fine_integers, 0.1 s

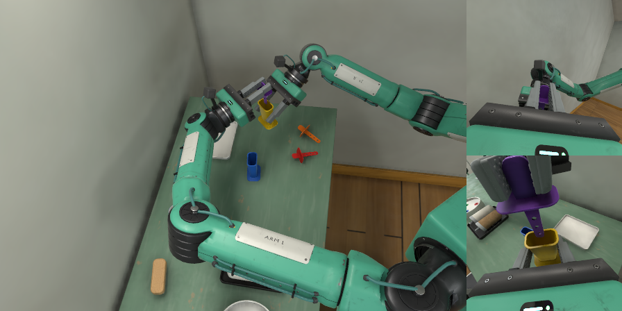R 702 108 164, 0 83 -56, 100 0 1, 45. L 701 105 281, 0 -99 16, -100 0 -1, 17. Camera 26 546 1140, 51 -24 -82, -55 -83 -11
70156,10798,16352,-16278,-16458,-8727,4521,70095,10479,28138,10805,-10975,12882,1684

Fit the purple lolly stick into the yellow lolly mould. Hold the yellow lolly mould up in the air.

70122,10825,16505,-16015,-16210,-9006,3539,70089,10181,26664,10971,-11209,12804,0
